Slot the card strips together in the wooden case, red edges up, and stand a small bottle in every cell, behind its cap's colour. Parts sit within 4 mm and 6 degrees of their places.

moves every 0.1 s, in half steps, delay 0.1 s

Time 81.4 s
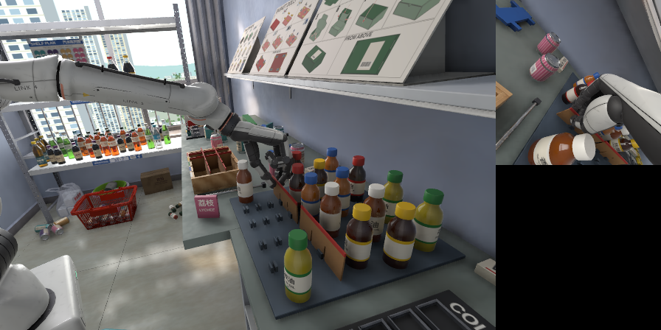C523 R513584403523595479594485531000t522554677i534576679m509576678r486557594l469555584e378504356

Rt501510496i498495497m499497498r500501498l501500498
Rt502519493i497491496m499493496r500500496l501501496
Rt502524491i497487495m499490495r500500496
Rr500500496l501501496
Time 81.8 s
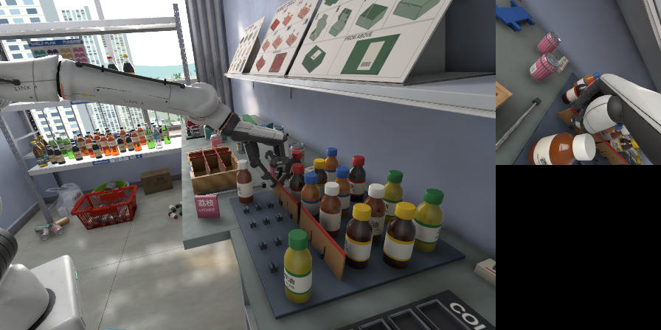C523 R513584403523595479594485531000t521557676i533576678m509576677r486557590l470556581e378504356

Rr500500496l501501497
R498492499r500500496l501501497
R498482499r500501496l500501497
R498472499
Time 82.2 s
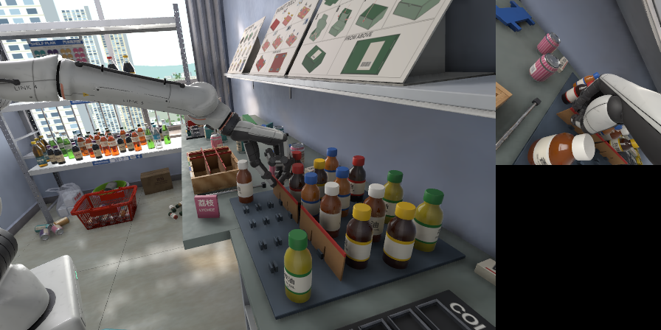C523 R513583403523595479594485531000t521557676i533575678m509576677r486557585l470558577e378504356

R498466499r499501496l500501497
R493456497
R484444498r499501497l500501497
R475430498
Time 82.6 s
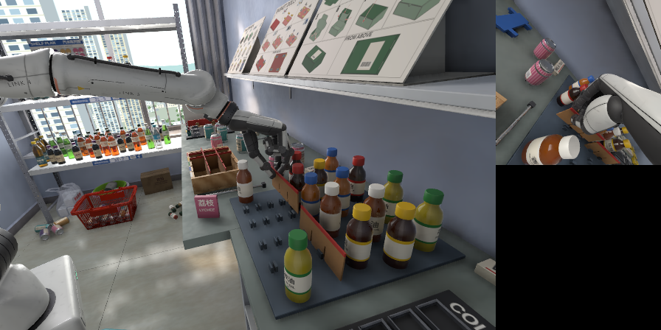C523 R511573402523595479594484531000t521557676i533575678m509576677r486558581l469559573e375503355

R470418500r500502498
R465422505500496500500
R464442513500488500500
R462462523500478500500
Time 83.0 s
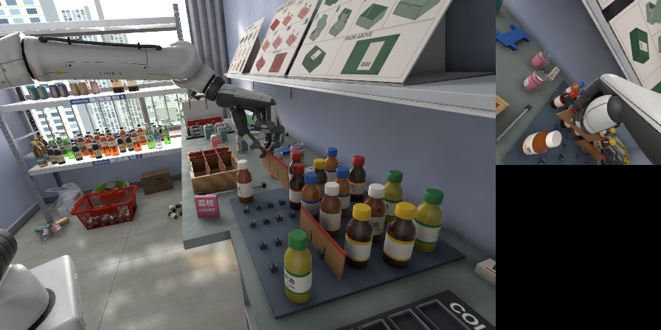C523 R504558404524595480592484535000t521557676i533575678m509576677r486560580l469559572e368501352

R461476531497470501500
R459484535497464501500
R459492535500462500500
R459496531500464500500
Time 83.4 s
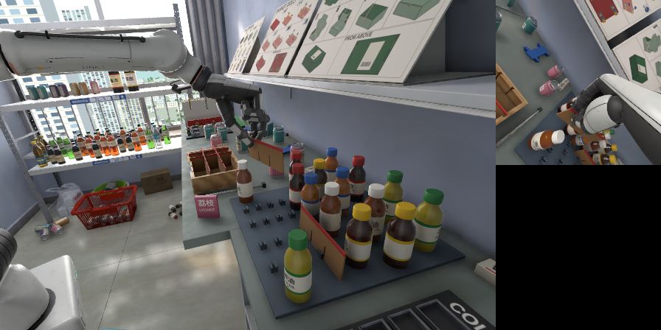C523 R496554412529594485580484558000t521557676i533575678m509576677r486560580l469559572e362500349

R460498529500464500500
R462500530502464501500
R463500528502464501500
R461502525501462503500
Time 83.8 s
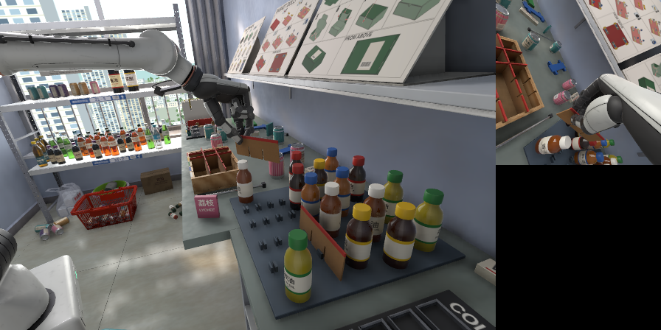C523 R488554419534594492562484577000t521557676i533575678m509576677r486560580l469559572e358499346

R461502525501462503500
R461502525502464501500
R462502523500464500500
R462504523499464502500
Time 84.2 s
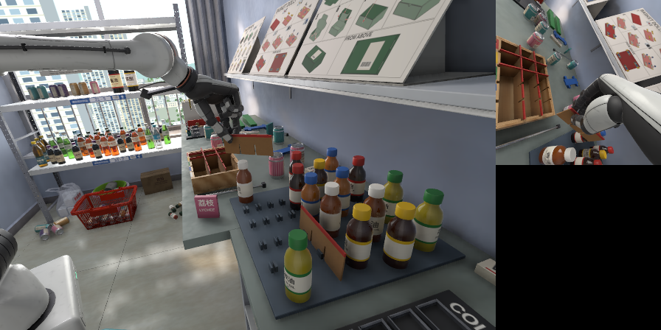C523 R480554425535594501538485591000t521557676i533575678m509576677r486560580l469559572e357499345

R461504525501464503500
R461504525501464503500
R461504525499462502500
R459506526500462500500
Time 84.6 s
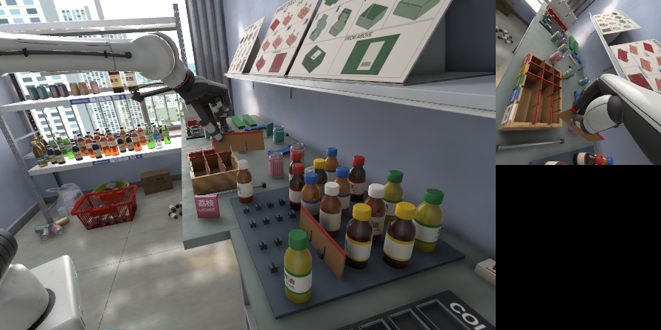C523 R471555431534594509512486598000t521557676i533575678m509576677r486560580l469559572e358499346

R455506529499464502500
R453506530499464502500
R452506532499464502500
R446510536499464502500
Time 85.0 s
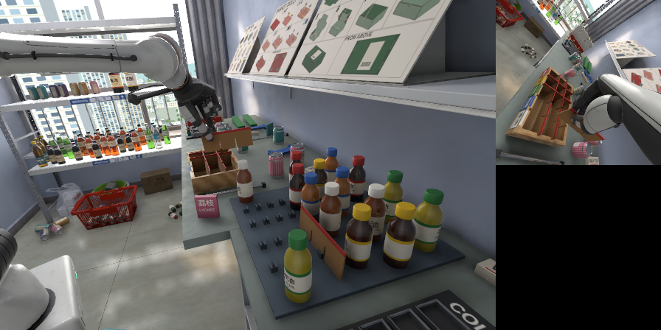C523 R461556439531593517485487598000t521557676i533575678m509576677r486560580l469559572e359499347

R442514541499464502500
R445520540499472502500
R456526534
R469530522
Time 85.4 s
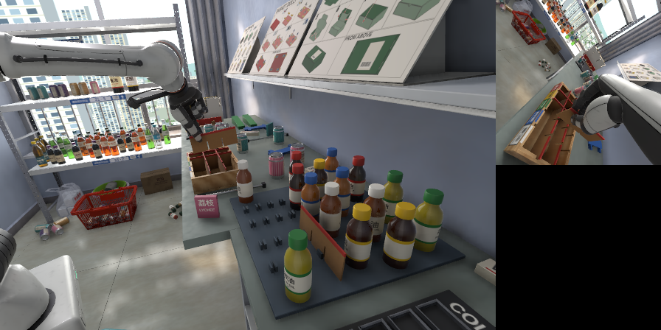C523 R449560447528593522466488593000t521557676i533575678m509576677r486560580l469559572e360499348

R486532507
R496528498
hold
hold
